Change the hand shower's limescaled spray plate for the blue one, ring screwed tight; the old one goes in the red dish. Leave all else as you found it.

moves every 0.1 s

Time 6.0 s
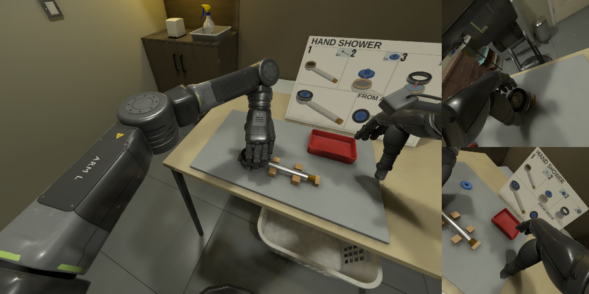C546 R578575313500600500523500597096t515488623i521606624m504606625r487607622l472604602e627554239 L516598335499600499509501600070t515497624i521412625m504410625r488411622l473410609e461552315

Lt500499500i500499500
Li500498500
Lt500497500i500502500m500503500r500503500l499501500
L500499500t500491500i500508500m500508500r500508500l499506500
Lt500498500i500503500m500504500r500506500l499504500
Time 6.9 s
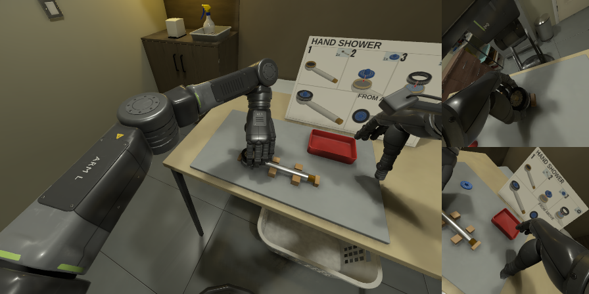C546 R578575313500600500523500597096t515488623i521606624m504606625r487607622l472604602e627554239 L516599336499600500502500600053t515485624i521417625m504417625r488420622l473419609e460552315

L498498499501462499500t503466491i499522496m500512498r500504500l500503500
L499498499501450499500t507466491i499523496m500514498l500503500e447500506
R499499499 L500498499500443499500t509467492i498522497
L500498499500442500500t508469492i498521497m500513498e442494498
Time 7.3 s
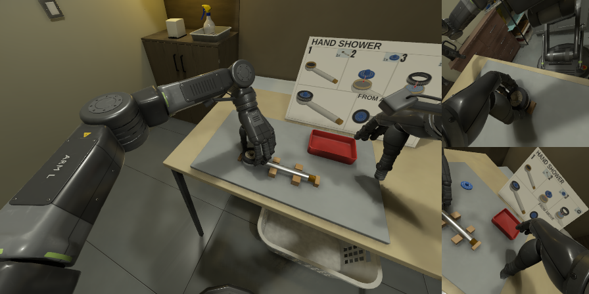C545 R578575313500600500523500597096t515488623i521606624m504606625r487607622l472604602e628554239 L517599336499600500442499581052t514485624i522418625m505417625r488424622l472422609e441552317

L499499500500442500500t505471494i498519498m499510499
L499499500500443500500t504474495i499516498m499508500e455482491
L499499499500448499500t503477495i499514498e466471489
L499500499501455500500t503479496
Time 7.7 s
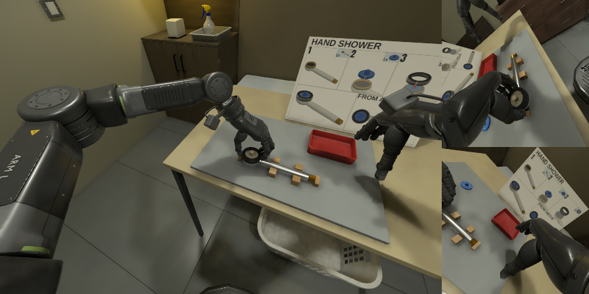C545 R578575313500600500523500597096t515488623i521606624m504606625r487607622l472604602e628554239 L517599336500600499401500516052t515486625i522418625m504418626r488424622l472422609e422545314

L499500500501459500500t503481497i498512499m500507499
L500499500500462500500t502480497i499515499e500460490
L500499500500464500500t501476495i499516498m501508498
L499499499500465501500t501473494i499518497m501509498e512470493
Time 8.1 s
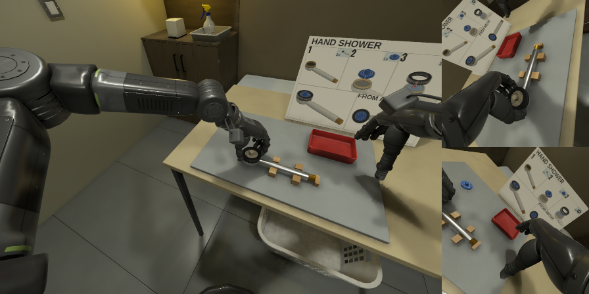C545 R578575313500600500523500597096t515488623i521606624m504606625r487607622l472604602e628554239 L517598336500600500407500462053t517486624i521418626m504419625r488424622l472422609e421528310

L499499499500463501500t501472494e510495501
L499499500500460500500t501471493i499518497e510512508
L499499500500457500500e516518510
L499499501500451500500
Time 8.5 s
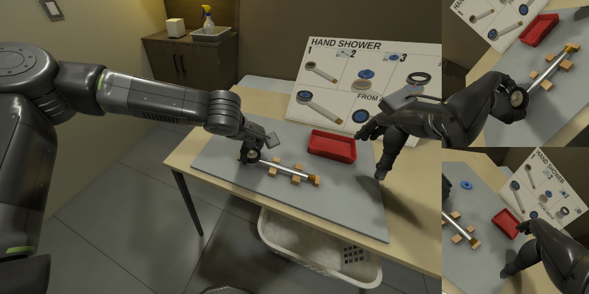C545 R578575313500600500524500597096t515488623i521606624m504606625r487607622l472604602e628554239 L516598336499600500441499419052t517486624i521418625m504418625r488424622l472422609e425530311

L500499500500446500500t501473494
L500499500501443500500
L500500499500442501500e555497501
L499500499500442501500t501474495i499516498m500508499e555499498
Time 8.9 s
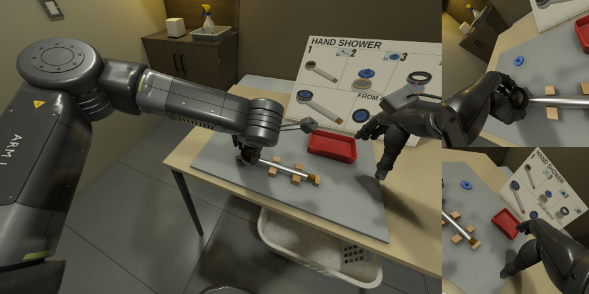C545 R578575313500600500523500597096t515488623i521606624m504606625r487607622l472604602e627554239 L516598336500600500515500401052t516486624i521418625m504419625r488424622l472422609e443529313

L499500499500442501500e553498494
L498500499500443500500t501476495
L498499499499443500500i499515498e541509494
L498499499499442500500
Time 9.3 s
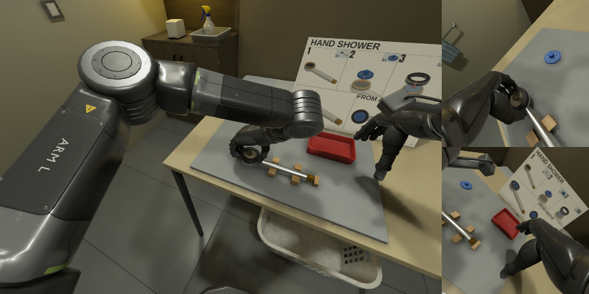C545 R578576313500600500523500597096t515488623i521606624m504606625r487607622l472604602e627555239 L516599336500600500582500443053t515486624i521419625m504419625r488424622l472422609e462531311

L499500499499445500500e529524498
L499499499500456500500
L499499499500468500500e515507496
L499499499500484500500
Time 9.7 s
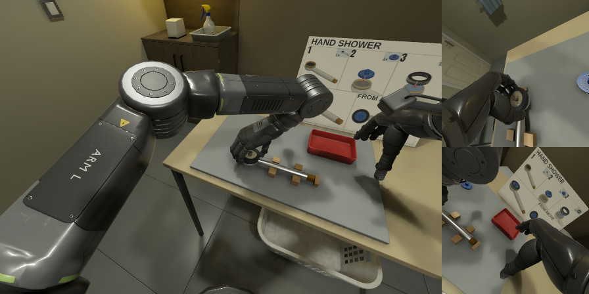C545 R578575313500600500523500597096t515488623i521606624m504606625r487607622l472604602e627554239 L516598336499600500600501504053t515486624i521419625m504418625r488424622l472422609e471537310

hold
L499499499500500499500
hold
Lt501482497i499511499m501506499
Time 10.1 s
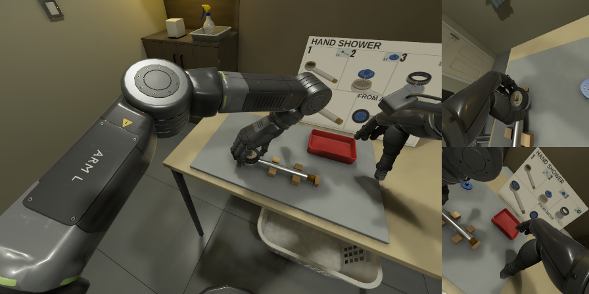C545 R578575313500600500523500597096t515488623i521606624m504606625r487607622l472604602e627554239 L516598336499600500600501509053t515486624i521418625m504418625r488424622l472422609e472537310

Lt500495500i500503500m500502500
L499500499t500501500i500499500m500499500r500499500l500499500
Lt500501500i500499500m500499500r500498500l500498500
L499500499500503500500t500501500i500498500m500498500r500497500l500497500
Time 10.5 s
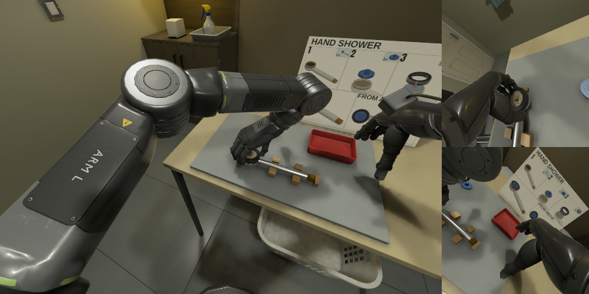C545 R578575313500600500523500597096t515488623i521606624m504606625r487607622l472604602e627554239 L516598336499600500600501509056t515488624i521417625m504417625r488424622l472422609e472537310

L499499499500513500500t500502500i500498500m500497500r500497500l500497500e495502502
L499499499500525499500t500508500i500494500m500494500r500492500l500492500
L499499499500539499500i500494500r500490500l501492500e485484501
L499498500500550500500t500505500i500496500m500498500e481473498
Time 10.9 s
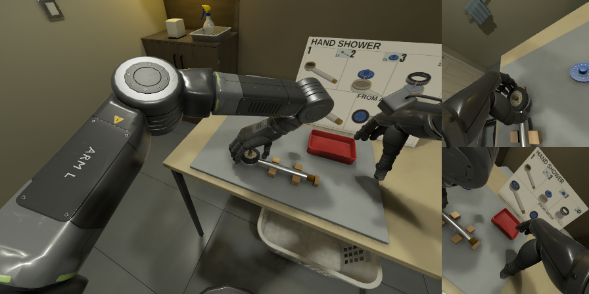C545 R578576313500600500523500597096t515488623i521606624m504606625r487607622l472604602e627554239 L516599336500600500597500476068t515494624i521411625m504412626r488416622l472413610e468534310

L498498499500556500500i500501500
L498500498500558500500t498499500l500498499e464482503
L498500499500557499500r500499500
L499498500500556499500e456490502
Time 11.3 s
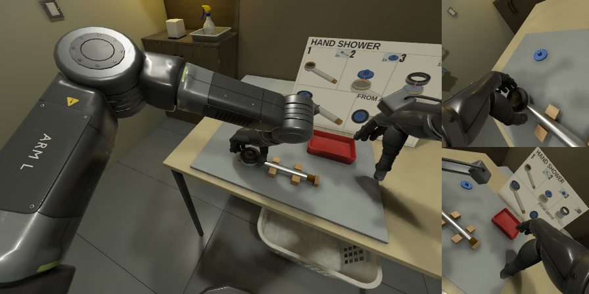C545 R578576313500600500523500597096t515488623i521606624m504606625r487607622l472604602e627555240 L516599336499600500558500418069t515495624i521412625m504412626r488412622l473412609e454526312

L499497500500556499500l499497499
L499498499500557500500e450502501
L499499499500557500500
L498499500500555499500e452511498
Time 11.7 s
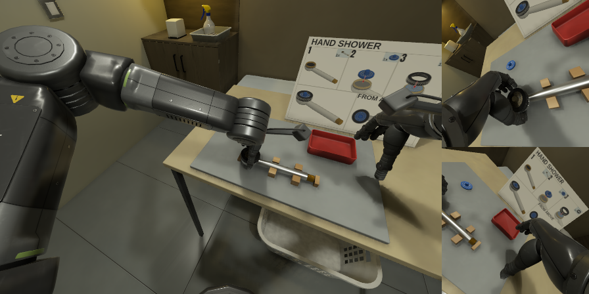C545 R578575313500600500523500597096t515488623i521606624m504606625r487607622l472604602e627554239 L517599336498600500471499404068t515495624i521412625m504412626r488411622l473412609e434526312

L498499500500548498500e463509496
L499498500500542499500e475502495
Re500502501 L499499500500538499500e484503497
L500497501500536499500
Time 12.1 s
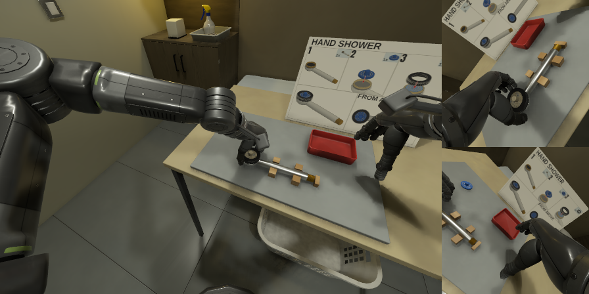C545 R578575313500600500524500597096t515488623i521606624m504606625r487607622l472604602e628555239 L517599335499600500419499441068t515495624i521412625m504412626r488411622l473412609e422528310

L499499501499535499500
L499499501499535499500
L498500501500538500500
L499499499500540500500
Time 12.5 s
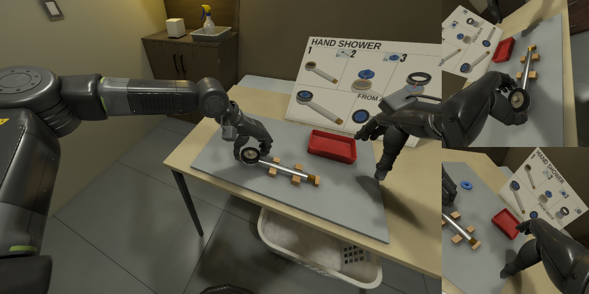C545 R578575313500600500523500597096t515488623i521606624m504606625r487607622l472604602e628555239 L517599336499600500401499488068t515495624i521412625m504412626r488411622l473412609e419539312

L499499499500543500500e518529510
L499499499500548500500
L500499499500554499500
L500500499500557499500e551515508
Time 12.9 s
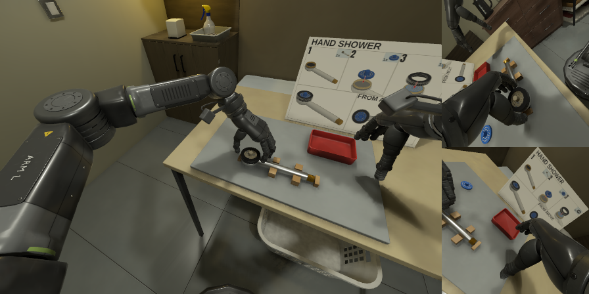C545 R578575313500600500523500597096t515488623i521606624m504606625r487607622l472604602e628555239 L516598336499600500415500552068t515495624i521412625m504412626r488411622l473412609e430550316

L500500500500558500500
L499500499501558501500e564501500
L499499499500555500500
L499499499501545501500
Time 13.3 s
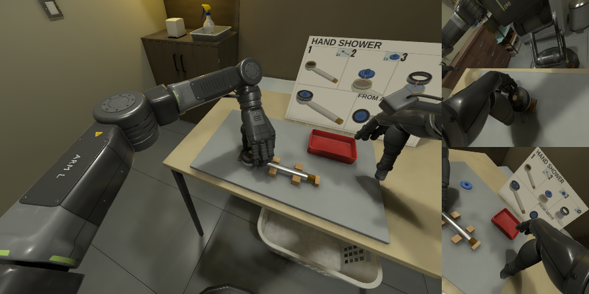C546 R578575313500600500524500597096t515488623i521606624m504606625r487607622l472604602e627555239 L516598335501600500470501595068t515495624i521412625m504412625r488411622l473412609e453552317

L499499499501532501500
L498499500501517501500
hold
hold
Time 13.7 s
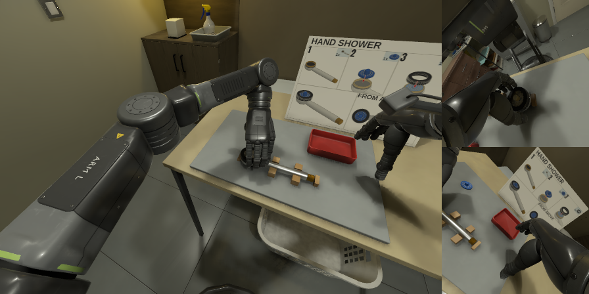C545 R578575313500600500523500597096t515488623i521606624m504606625r487607622l472604602e627555239 L516598336500600499509501600068t515495624i521412625m504412625r488411622l473412609e462552315

L499499499
Lt500497500i500504500m500503500r500503500l499501500
Lt500491500i500509500m500509500r500509500l499506500
Lt500498500i500501500m500501500r500507500l499504500
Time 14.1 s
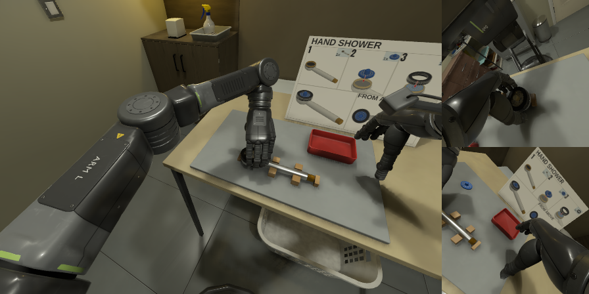C546 R578575313500600500523500597096t515488623i521606624m504606625r487607622l472604602e627555239 L516598336500600499508501600061t515492624i521416625m504415626r488414622l473415610e462551315

Lt500489500i500505500m500503500r500506500l500504499
L499500500501497500500t501479497i500511499m500504499e499497500
L499499499501487500500t502465492i499520497m500510498r500503500l500502499e490498503
L498499499500475500500t503467492i499520497m500509498
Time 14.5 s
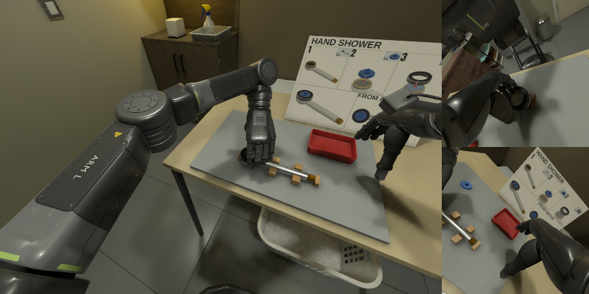C546 R578575313500600500523500597096t515488623i521606624m504606625r487607622l472604602e627555239 L516598336499600500501500600052t515485624i522417625m504418625r488420622l473419609e460551315

L498499499500460500500t503466491i499524496m501512498r500504500l500503500e460502506
L498499499500449500500m501512498r500504500l500504500
L499498499500443500500t504468491l500503500e440498502
L499499499500443499500t504470492i498522496m500510498
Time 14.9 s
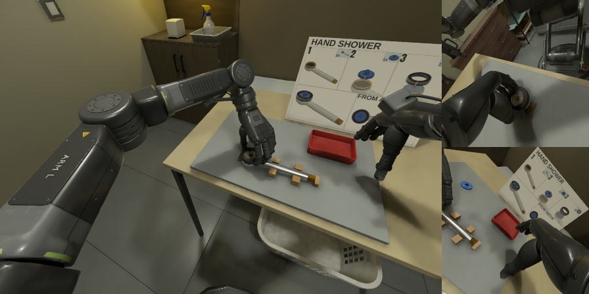C545 R578575313500600500523500597096t515488623i521606624m504606625r487607622l472604602e627555239 L516598336499600500440499580051t513485624i522418625m505419625r488425622l472423609e440551317

L499499499500442499500t505472494i498518498m500509499e445488493
L499499499500444499500t505475495i498517498m500508499
L500498499500450500500t504477495i499515498m500507499e469470489
L500499499500456500500t503479496m500506499
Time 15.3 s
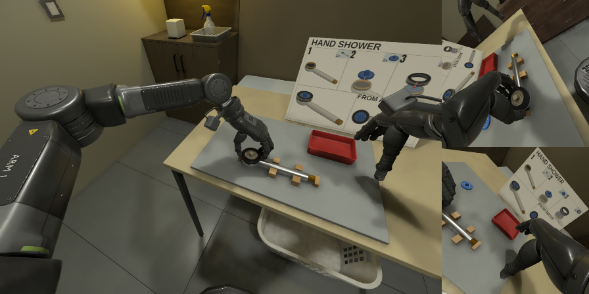C545 R578576313500600500523500597096t515488623i521606624m504606625r487607622l472604602e628555239 L517599336500600500403500522052t515485624i521418625m504419625r488425622l472423609e422544314

L500499499501460500500t502480497e492460489
L500499499501463500500
L500499499500465500500t501478496
L500499499500466500500t502476496e513472493
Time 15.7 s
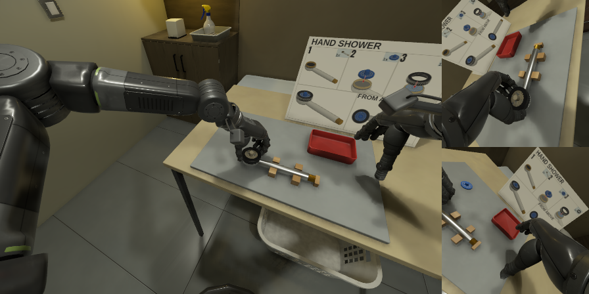C545 R578575313500600500523500597096t515488623i521606624m504606625r487607622l472604602e628555239 L516598336499600500407499462052t515487624i521419625m504420625r488425622l472423609e421528310

L500499499500464500500t502475495e511490499
L500499500500461500500t503474495i499515498e510508506
L500499500500458500500i499516498m501506499e514517511
L500499500500453500500
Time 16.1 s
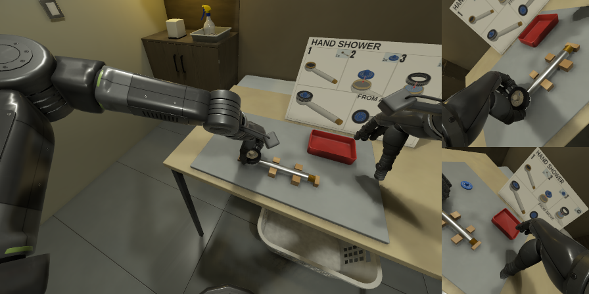C545 R578576313500600500523500597096t515488623i521606624m504606625r487607622l472604602e628555239 L516599336499600500440499420052t515486624i521418625m504420625r488425622l472423609e426528311

L500499500500446500500
L500499500500443500500
L500500500500441501500e555497502
L499500499500442501500
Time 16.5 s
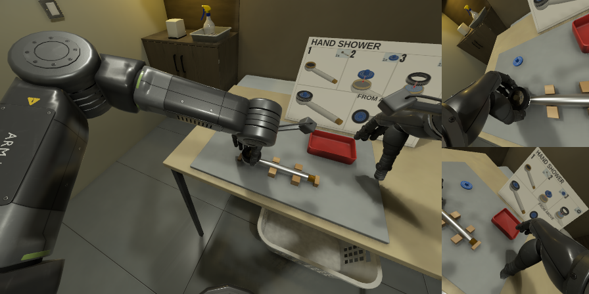C545 R578575313500600500524500597096t515488623i521606624m504606625r487607622l472604602e627555239 L517598336501600500513499401052t515486624i521419625m504420625r488425622l472423609e443527312

L499500499500442501500e554500495
L499500499499442501500
L499499500499441501500e545511494
L499500499499442501500e535526499
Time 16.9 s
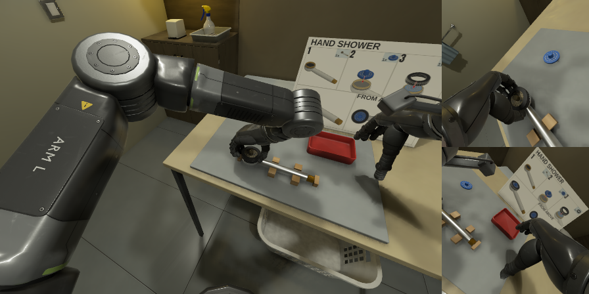C545 R578576313500600500524500597096t515488623i521606624m504606625r487607622l472604602e627555240 L517598336500600500575500434052t515486624i521419625m504420625r488425622l472423609e462529311

L498500499499445501500
L498500498499454500500
L498499498499465500500e516510497
L498499498499481500500
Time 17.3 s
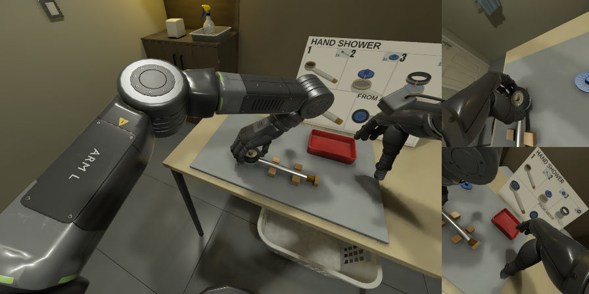C545 R578575313500600500524500597096t515488623i521606624m504606625r487607622l472604602e627555239 L516598336500600501600500498052t514486624i521418625m504420625r488425622l472423609e471537310

hold
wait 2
Lt502486498i500508499m500503499
L498500498t499500500i500500501m500500501
Lt500501500i500499500m500499500r500499500l500499500
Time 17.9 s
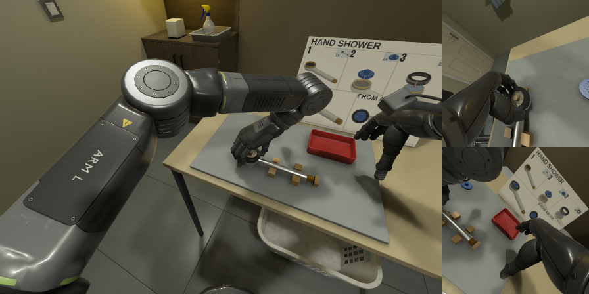C545 R578575313500600500523500597096t515488623i521606624m504606625r487607622l472604602e627555239 L516598336499600501600501509054t515488624i521418626m504420626r488425622l472423609e472537310

L498500498499502500500t500501500i500498500m500498500r500498500l500498500
L499500499499511500500t500501500i500498500m500497500r500497500l500497500
L499499499500523499500t500501500i500497500m500497500r500496500l500496500e491500504
L499498499500538499500t500508500i500493500m500493500r500488500l500489500e483490503
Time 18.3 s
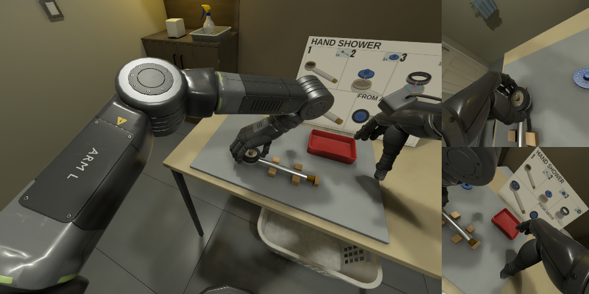C545 R578575313500600500523500597096t515488623i521606624m504606625r487607622l472604602e627555239 L516598336499600500600501493059t515490624i521416626m504417626r488422622l472420609e470536310

L499499499500551499500t500506500i500496500m500495500l500489500e477478501
L499498499500556500500
L498499499500556500500t500501500
L499498500500557500500t500499500
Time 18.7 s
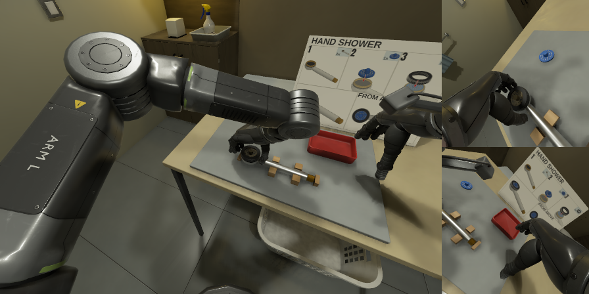C546 R578575313500600500523500597096t515488623i521606624m504606625r487607622l472604602e627555239 L516598336500600500560500420069t515496624i521411626m504412626r488412622l472410609e458528311

L499499499500557500500t500499500
L499498499500557499500
L499498499500556499500e447503501
L499499499500557499500
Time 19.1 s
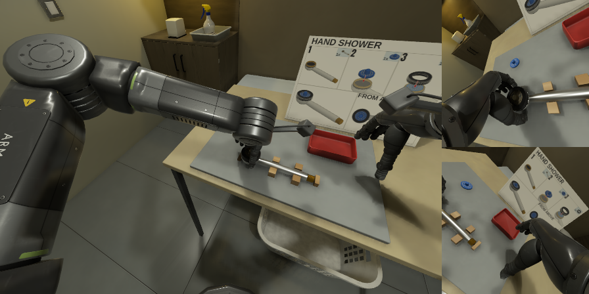C545 R578575313500600500523500597096t515488623i521606624m504606625r487607622l472604602e627555239 L517598336499600500483500402068t515495624i521411626m504412626r488411622l472410609e438528313

L499499499500556499500e453510497
L498499500500551499500
L498498501500545499500
L499499501499541499500
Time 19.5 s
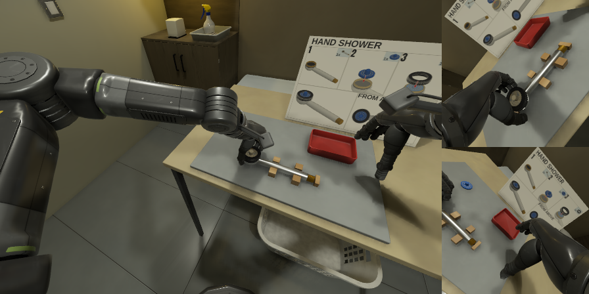C546 R578575313500600500523500597096t515488623i521606624m504606625r487607622l472604602e628555239 L516598335499600500427499431068t515495624i521411626m504412626r488411622l472410609e422532311

L499499501499539499500
L499499501500537499500e494515502
L499499500500538499500
L499499500500539500500
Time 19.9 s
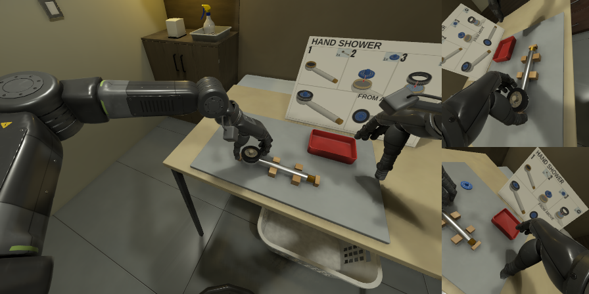C545 R578575313500600500523500597096t515488623i521606624m504606625r487607622l472604602e628555239 L517598336499600500402499479068t515495624i521411626m504412626r488411622l472410609e418539312

L499499500500542500500e512528508
L500499499500546500500
L500499499500552499500
L499500499500556499500e546516509
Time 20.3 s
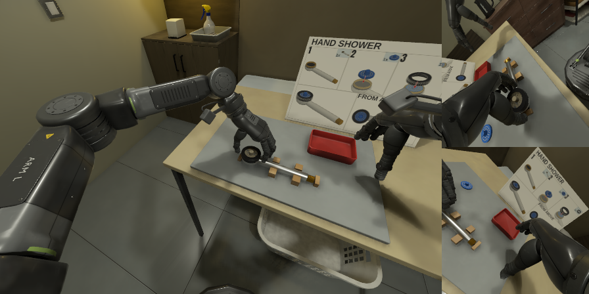C545 R578575313500600500523500597096t515488623i521606624m504606625r487607622l472604602e628555239 L517598336500600500414500551068t515495624i521411626m504412626r488411622l472410609e427550316

L499499499500557500500
L500499499501557500500
L500500499500558500500e565500497
L499500499500551501500
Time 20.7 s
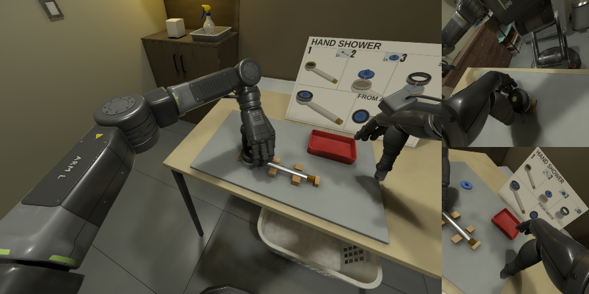C545 R578576313500600500524500597096t515488623i521606624m504606625r487607622l472604602e627555239 L517599336501600499478501597068t515495624i521411626m504412626r488411622l473410609e450553317

L499498499501540501500
L498499499501525501500
L498499500501512501500
L498499500
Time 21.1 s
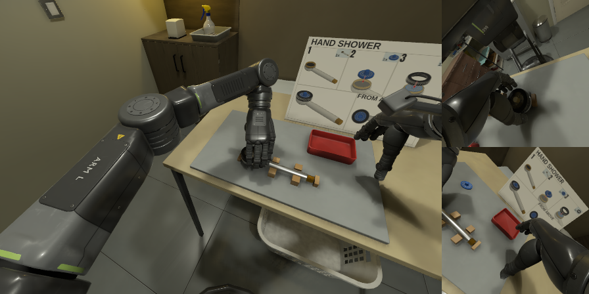C545 R578575313500600500523500597096t515488623i521606624m504606625r487607622l472604602e627555239 L516598336500600499508501600068t515495624i521411626m504412626r488411622l472410609e462552315

hold
hold
Lt500494500i500505500m500506500r500505500l500504500
L498499499501499500500t500489500i500511500m500511500r500511500l500510500
Lt500489500i500511500m500511500r500511500l500510500
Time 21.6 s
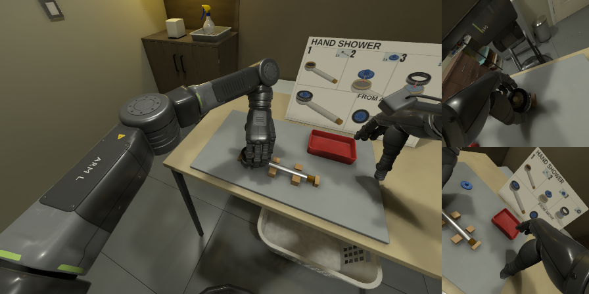C545 R578575313500600500523500597096t515488623i521606624m504606625r487607622l472604602e627555239 L516598336500600500508500600060t515491624i521416626m504417626r488416622l473416611e462552315

L498499499500497500500t500493500i500501500m500499499r500503500l500501499
L499499499500488500500t501482498i499505500m500500499
L499499499500477500500t502468494i499512498m500504498e479500504
L498499499500462500500t503468493i499516498m500507499
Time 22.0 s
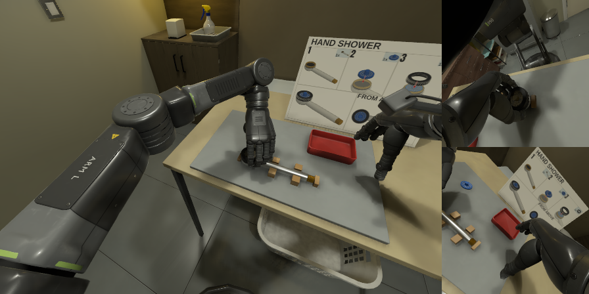C545 R578576313500600500523500597096t515488623i521606624m504606625r487607622l472604602e627555239 L516598336499600500492500600053t515486624i521417626m504418625r488420622l473417610e457552316

L498499499500450500500t503466491i499522496m501513498r500501500l500502500
L498498499500444500500i499524496m501515497r500506500l500506500e440500502
L499498499500443500500
L499498499501442500500t503468492m501514498e443489493
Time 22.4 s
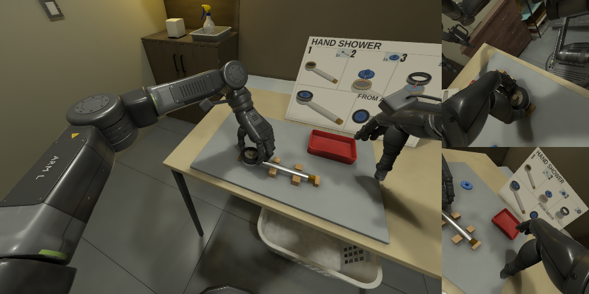C545 R578575313500600500523500597096t515488623i521606624m504606625r487607622l472604602e627555239 L516598336498600500426499567052t515485624i522417625m504418625r488424622l473422610e435552317

L499499499501444499500t503470493i498521497m501512498
L499498499501449499500t503473494i498517498m501511498e464472489
L499498500500454499500t503476495i499515498m500510498
L500499500500457500500t502479496i499513498m500509498e490462490
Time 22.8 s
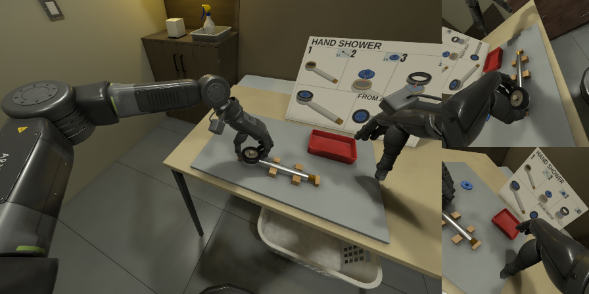C545 R578575313500600500523500597096t515488623i521606624m504606625r487607622l472604602e628555239 L516598336499600500400499508052t515485625i521418625m504419625r488425622l473423610e420542313

L500499499500461500500t501480496i499515498
L500499499501463500500i499514499m501508499
L500499499500463500500t501478496e509478496
Re500498499 L499499499500461500500t502475495i499516498m501508499e510497502
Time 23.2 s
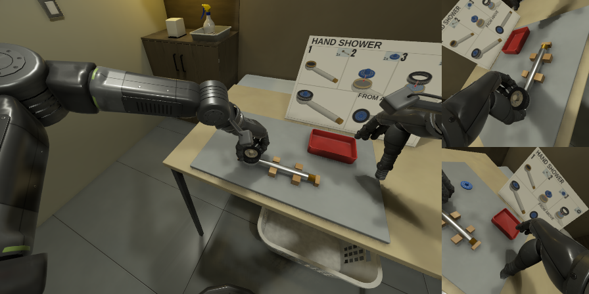C545 R578575313500600500523500597096t515488623i521606624m504606625r487607622l472604602e627555239 L516598336499600500414499449052t515486624i522418626m504419625r488425622l473423610e421529310

L499499500500459500500t502473494i499517497m501510498
L499499500500455500500t503472494
L500499500500448500500m500510498
L500499500500444500500
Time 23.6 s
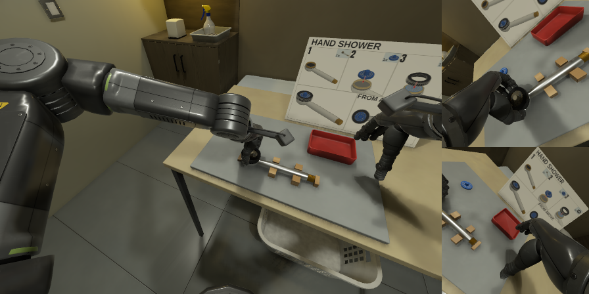C545 R578576313500600500524500597096t515488623i521606624m504606625r487607622l472604602e628555239 L516598336500600499461499408052t515486624i522419625m504419625r488425622l473423610e430528312

L500499500500442501500e554495502
L499499500500442501500t503473495i498516498m501509499
L499499499500442501500e554502498
L499500499500443501500t503475495i499515498
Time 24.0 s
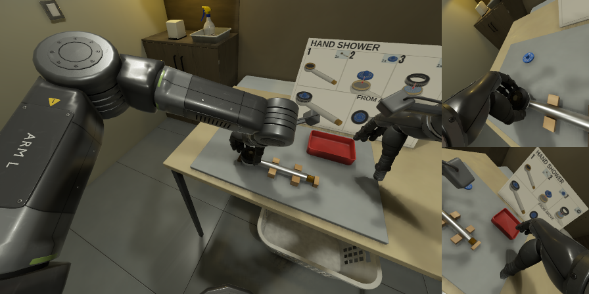C545 R578576313500600500524500597096t515488623i521606624m504606625r487607622l472604602e627555239 L516598336500600500540500408052t515487624i521419625m504420625r488425622l473423610e450527312

L499500499500442501500e546512496
L499500499499442500500t502476496m501508499e542511494
L499499499499442500500i499514498e535521497
L499499499499448500500t502477496
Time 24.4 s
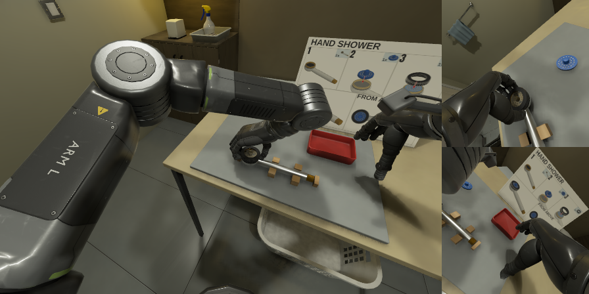C545 R578575313500600500524500597096t515488623i521606624m504606625r487607622l472604602e627555239 L516598336500600501590501457052t515487624i522419625m504420626r488425622l473423610e466532310

L498500498499458500500m500508498e517519499
L499500498500472499500e511506497
L499500498500487499500
Lt503475495
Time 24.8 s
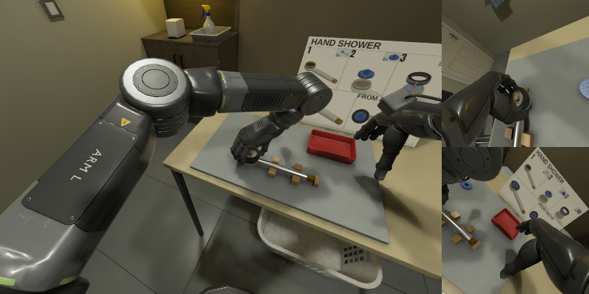C545 R578575313500600500523500597096t515488623i521606624m504606625r487607622l472604602e627554239 L516598336500600501600500509052t515487624i522419625m504420625r488425622l473423610e471536310

L499499499499500500500t502474495i498515498
hold
Lt502473495i499516498m501509498
Lt501485498i500509499m501505499
Lt500499500i500501500m500501500
